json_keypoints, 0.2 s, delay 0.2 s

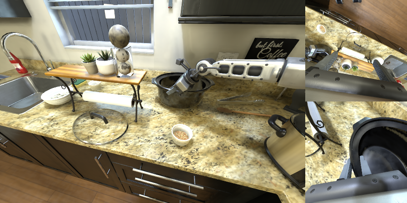R 586 -232 130, 51 41 -75, 71 -70 9, 24. L 385 160 470, 25 -7 -97, 26 96 0, 107. Base. Head -14 37. Camera 126 -21 437, 77 -19 -60, -24 -97 0
{"right": {"points": [524.6, -282.1, 221.0, 570.0, -217.0, 128.4, 601.3, -247.9, 132.5]}, "left": {"points": [355.2, 168.1, 586.0, 401.6, 221.4, 470.1, 368.0, 98.9, 470.0]}, "base": [0.0, 0.0, 0.000], "head": [-0.243, 0.647]}

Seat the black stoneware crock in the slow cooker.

{"right": {"points": [489.8, -293.1, 223.1, 534.9, -230.4, 130.7, 551.0, -242.9, 132.3]}, "left": {"points": [353.3, 168.3, 586.5, 399.9, 221.6, 470.6, 366.4, 99.1, 470.4]}, "base": [-0.1, 0.0, -0.001], "head": [-0.245, 0.647]}
